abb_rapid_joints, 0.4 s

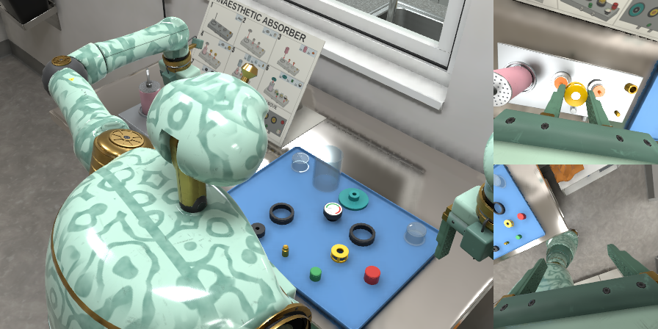R joints 141 61 -96 118 -109 141 -170, 331 -279 361, 0 0 -100, -5 -100 0, 110. L joints 78 91 -74 86 121 -99 35, 391 607 122, 10 1 -99, 15 -99 1, 37. Torso joints 356. Base. Camera -208 -497 993, 44 61 -66, 81 -58 0
T_ROB_R: MoveAbsJ [141.1,61.5,-95.5,117.8,-108.5,140.8,-170.3], vmax, fine, tool0;
T_ROB_R: g_MoveTo 110.0;
T_ROB_L: MoveAbsJ [77.9,90.6,-73.6,86.2,120.7,-98.9,34.8], vmax, fine, tool0;
T_ROB_L: g_MoveTo 37.2;
Set_torso [356.3];
Set_base [0.0,0.0,0.0];

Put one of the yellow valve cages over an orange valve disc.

T_ROB_L: MoveAbsJ [74.7,90.7,-75.6,80.3,119.2,-92.0,25.9], vmax, fine, tool0;
T_ROB_L: g_MoveTo 25.1;
